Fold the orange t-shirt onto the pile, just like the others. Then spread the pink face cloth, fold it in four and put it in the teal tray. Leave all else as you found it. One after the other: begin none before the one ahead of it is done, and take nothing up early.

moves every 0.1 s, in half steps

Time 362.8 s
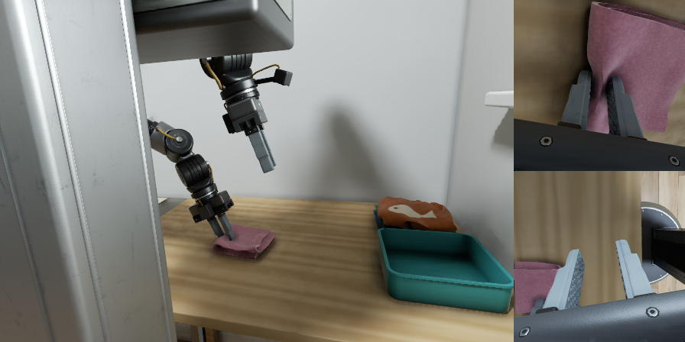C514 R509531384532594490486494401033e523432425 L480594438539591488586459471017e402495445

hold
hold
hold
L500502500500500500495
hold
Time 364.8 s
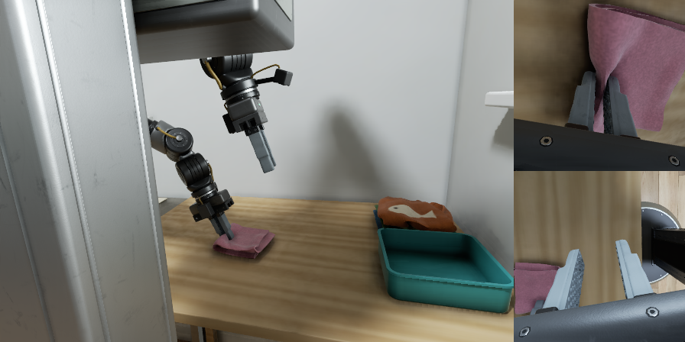C514 R509531384532594490486494401033e523432425 L481592438539591488586459471010e401494445

L504468498499500502497
L506462499
L506460499
L506458499499498502500
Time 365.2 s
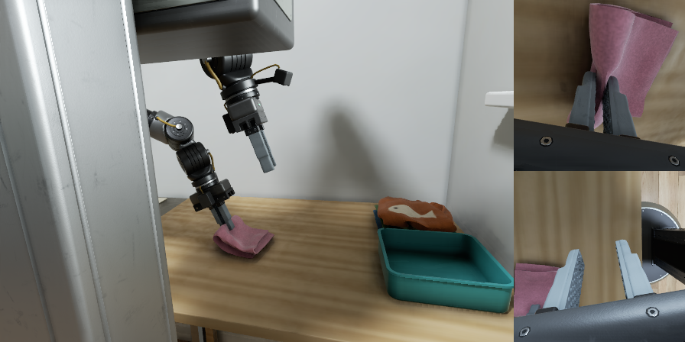C514 R509531384532594490486494401033e523432425 L481585438539591488587460471009e400490448

L506456502499496502500
L506454502499494502500
L507448507500490500500
L507444510500486500500
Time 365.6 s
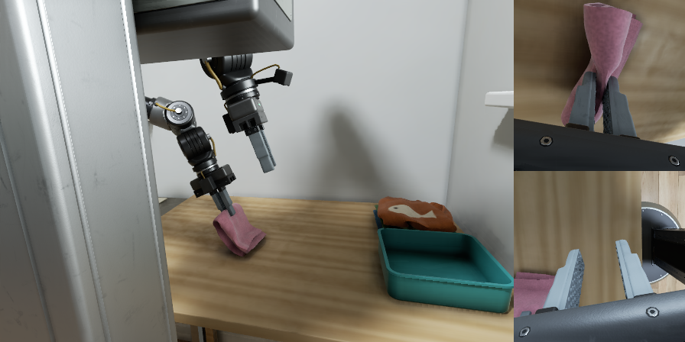C514 R509531384532594490486494401033e523432425 L483574439538592490588460475009e399485451

L508442516499484502500
L511444520499484502500
L511452523502484501500
L511460523500484503500
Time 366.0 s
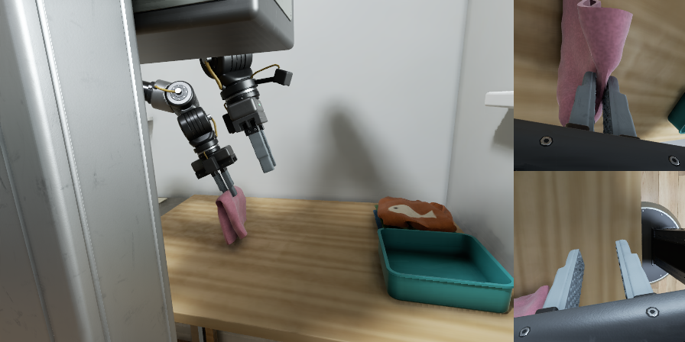C514 R509531384532594490486494401033e523432425 L485562443539592495591461486009e399479454

L511468523499482502500e511476513
L511474523500480500500
L510478524500478500500
L508480523499478502500
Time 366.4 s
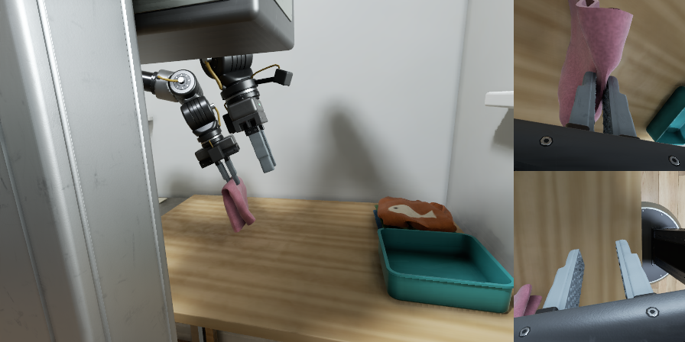C514 R509531384532594490486494401033e523432425 L487556448538592500592462500009e401475456

L510482524499478502500
L511482525500478500500
L511482525500476500500
L510484524500478500500
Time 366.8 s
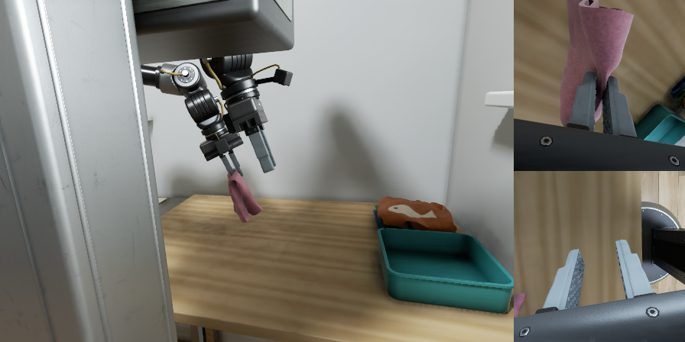C514 R509531384532594490486494401033e523432425 L489552454537593506591462516009e404473457

L509486526500478500500
L509488526500478500500
L509488526499480502500
L509490526499480502500
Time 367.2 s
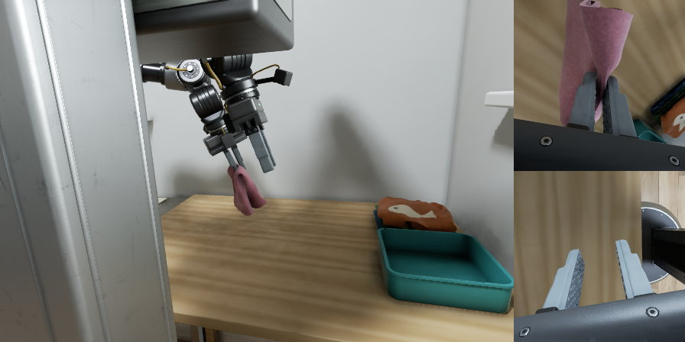C514 R509531384532594490486494401033e523432425 L491549459536593512588463530009e406472457

L510490524500480500500
L510492524500480500500
L510494524500480500500
L508494523500482500500
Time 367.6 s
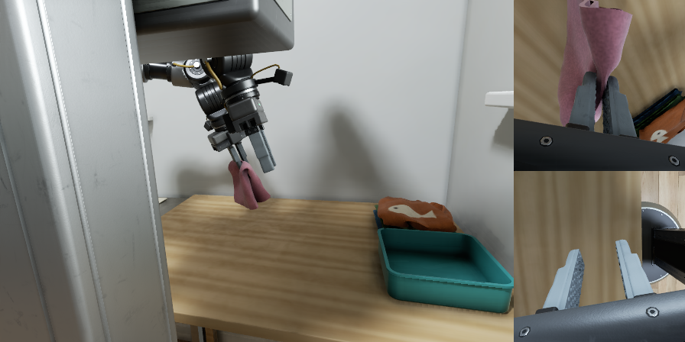C514 R509531384532594490486494401033e523432425 L493548465533593517582463543009e410471458

L505496523500484500500
L505496523502484501500
L507496522500484500500
L506498519500486500500
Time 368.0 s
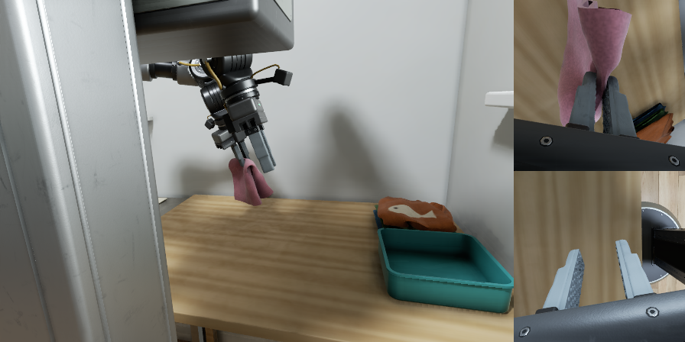C514 R509531384532594490486494401033e523432425 L495547470531593521577463552009e413471458

L506498519500486500500
L506498516500488500500
L503500510
L500500503500498500500
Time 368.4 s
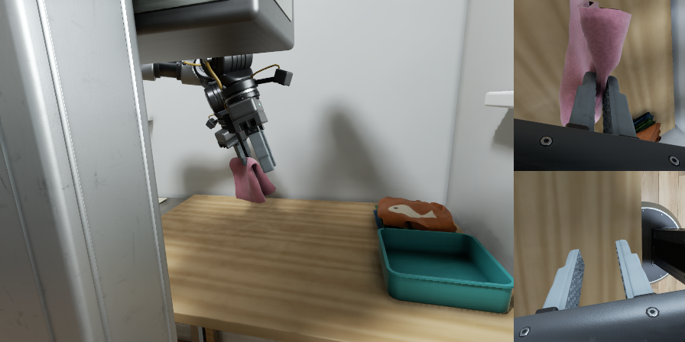C514 R509531384532594490486494401033e523432425 L496547474529593523573463558009e415470458

L500498500500498500500
hold
hold
hold
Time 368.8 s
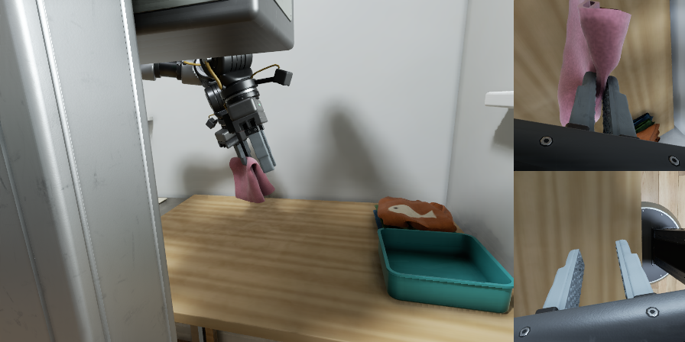C514 R509531384532594490486494401033e523432425 L496546474529593523572463558009e415470458

hold
hold
hold
hold
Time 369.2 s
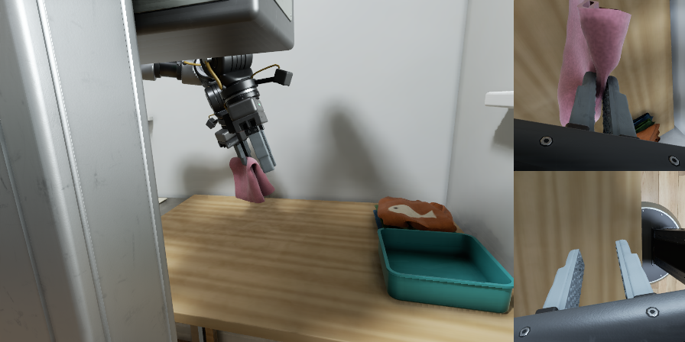C514 R509531384532594490486494401033e523432425 L496546474529593523572463558009e415470458

hold
hold
hold
hold
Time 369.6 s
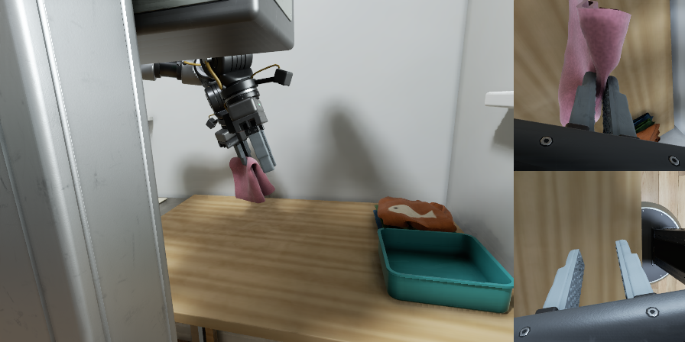C514 R509531384532594490486494401033e523432425 L496546474529593523572463558009e415470458

hold
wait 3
L501492498500502500500
L501482498500504500500
L500476500500506500500
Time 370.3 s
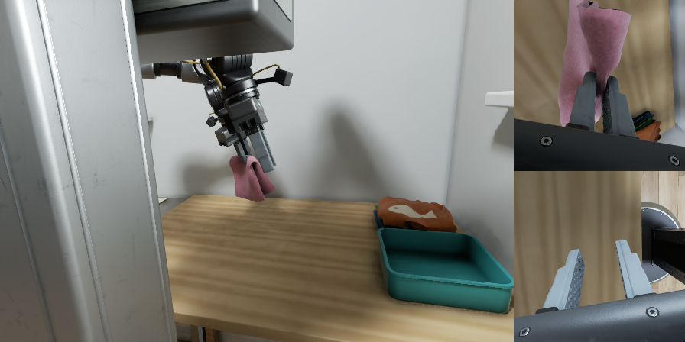C514 R509531384532594490486494401033e523432425 L496545473529593523574463557009e415469458

L500474500500506500500
L498476499500506500500
L501480498
L501488498500502500500
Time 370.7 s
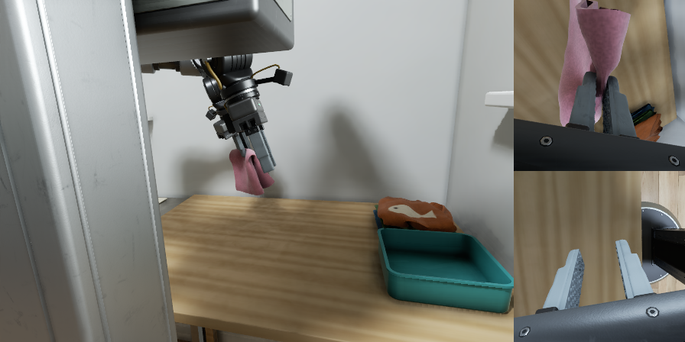C514 R509531384532594490486494401033e523432425 L496540473530593522576463554009e414466459

L500496500
hold
hold
hold
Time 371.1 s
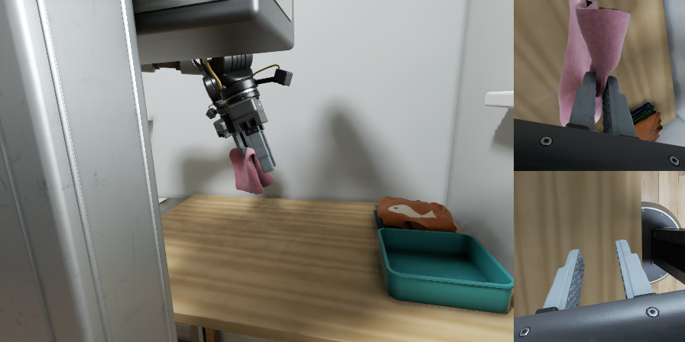C514 R509531384532594490486494401033e523432425 L496539473530593521576463553009e414466459

hold
B500500498
B500500491
B500500480
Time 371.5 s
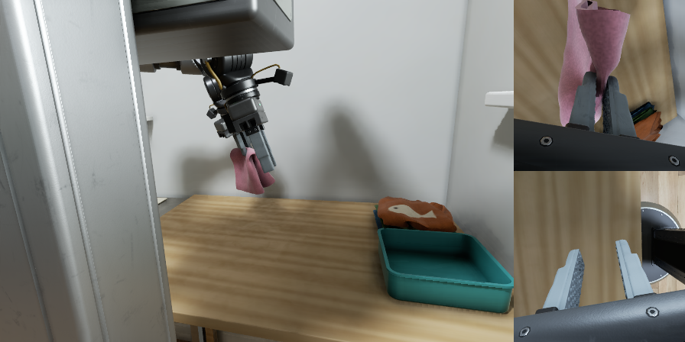C514 R509531384532594490485494401033e524432424 L497539473531593521577463552009e416466460

R503498500 L504498498 B500500469
B500500459
R504500498 L506498499499502502500 B500500451
B500500443
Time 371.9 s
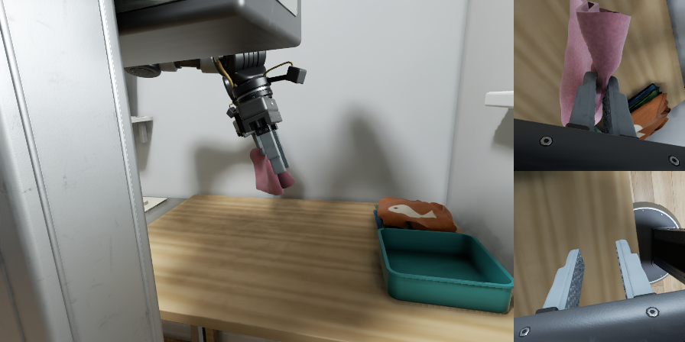C514 R515531378531594486473494404033e535432416 L514539468533593517583463543009e432466465

B500500436
B500500431
B500500427
L502500497 B500500424
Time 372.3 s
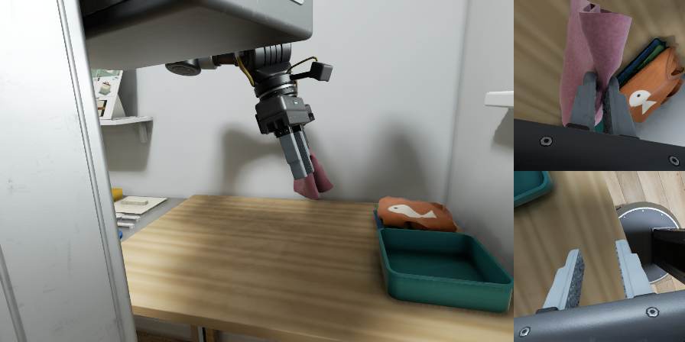C514 R523531366527594480454494411033e551432400 L541539455535593509590464525009e460465469

B500500422
B500500421
R500500497 B500500424
L498498499 B500500426
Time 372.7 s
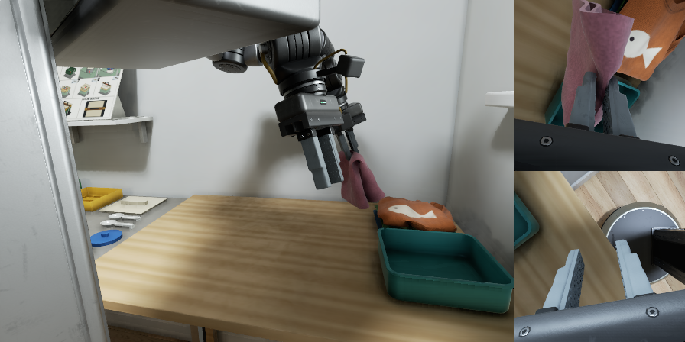C514 R530531351521594474434494425033e564432377 L568539433536593501593464502009e493466466

B500500430
B500500435
B500500442
B500500449
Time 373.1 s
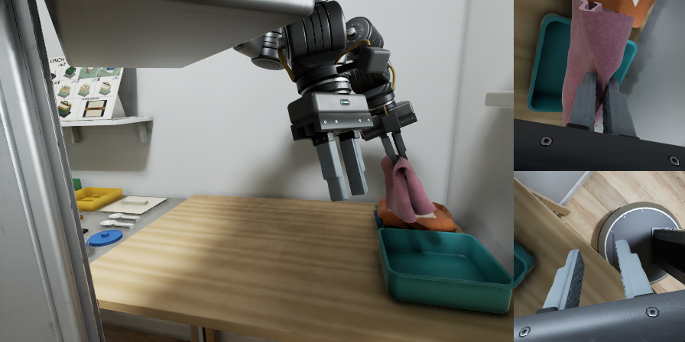C514 R532531338516594470421494440033e571432357 L586539410536593493592464484009e519466457

L496498502 B500500458
B500500469
B500500478
B500500488
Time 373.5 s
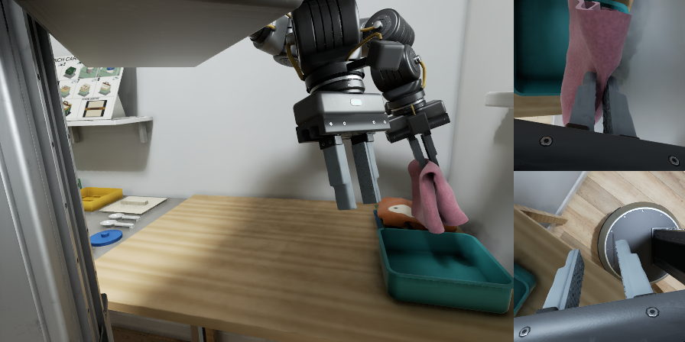C514 R532531331513594469415494448033e573432345 L593539397535593490590464474009e531465451

R499500504 L499502504
hold
hold
hold
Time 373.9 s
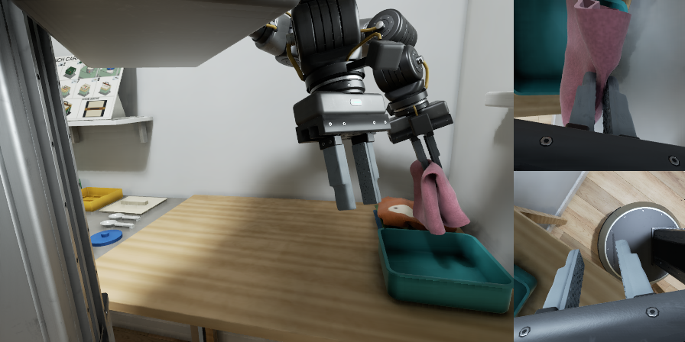C514 R532531331512594469414494449033e573432345 L594539397535593489589464474009e532466451

hold
hold
hold
hold
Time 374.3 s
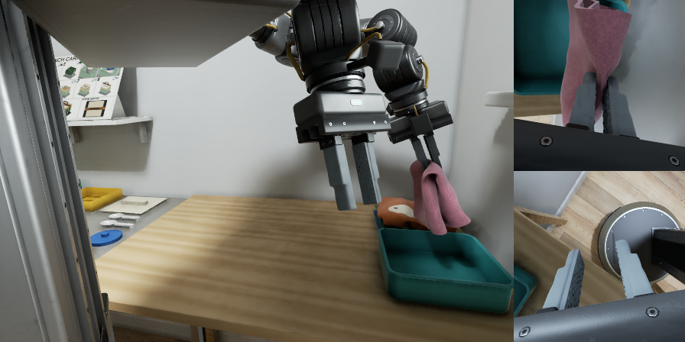C514 R532531331512594469414494449033e573432345 L594539397535593489589464474009e532466451

hold
hold
hold
hold
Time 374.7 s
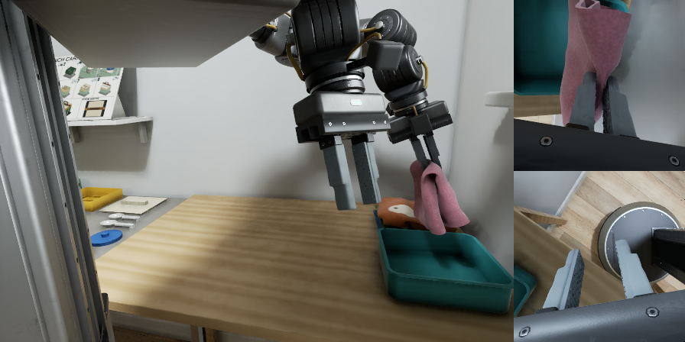C514 R532531331512594469414494449033e573432345 L594539397535593489589464474009e532466451

hold
hold
hold
L503502492
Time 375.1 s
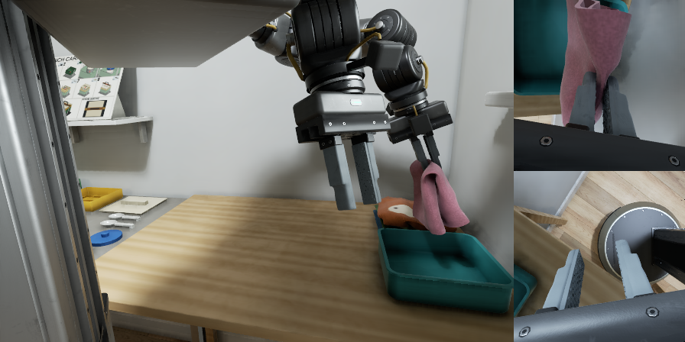C514 R532531331512594469414494449033e573432345 L594539397535593489589464474009e532466451

L506506485
L508510481
L508510481
L508512481
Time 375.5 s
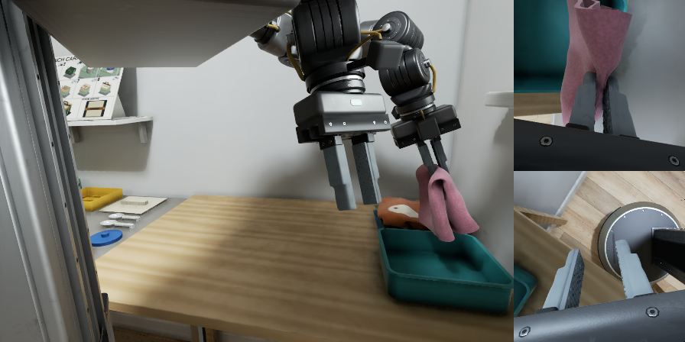C514 R532531331512594469414494449033e573432345 L596541393535593489589464474009e533467448

L508514481500502497500
L510516483
L509516484
L510518485
